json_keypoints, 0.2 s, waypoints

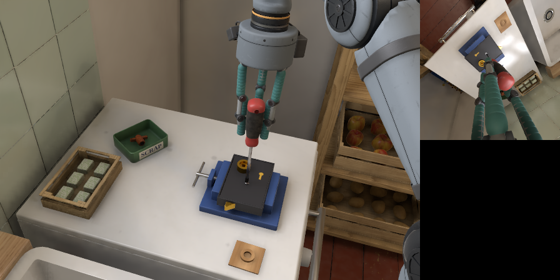R 474 -415 199, -1 15 -99, -7 99 15, 36. Camera 395 221 714, 19 -73 -66, -96 -28 4
{"arm": {"points": [474.8, -432.7, 317.7, 475.6, -442.7, 194.9, 471.9, -387.3, 203.2]}}

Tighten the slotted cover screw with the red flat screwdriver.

{"arm": {"points": [468.0, -431.8, 316.7, 467.6, -431.3, 195.4, 474.6, -397.3, 200.6]}}
